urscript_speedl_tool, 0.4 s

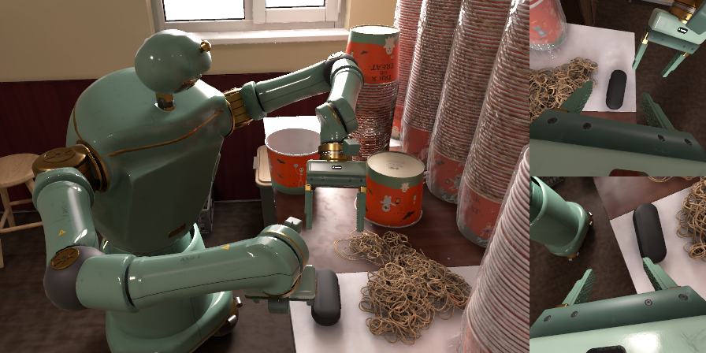R 22 554 493, 7 88 47, 99 -3 -10, 85. L 124 470 594, -6 77 -63, -100 0 10, 85. Camera 632, -1 52 86, 100 2 0

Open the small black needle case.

speedl(in_tool([0.049, 0.142, 0.036, 0.00, 0.00, 0.00]), a=5) # right
rq_move(58) # right
speedl(in_tool([-0.085, 0.019, 0.102, 0.00, 0.00, 0.00]), a=5) # left
rq_move(58) # left
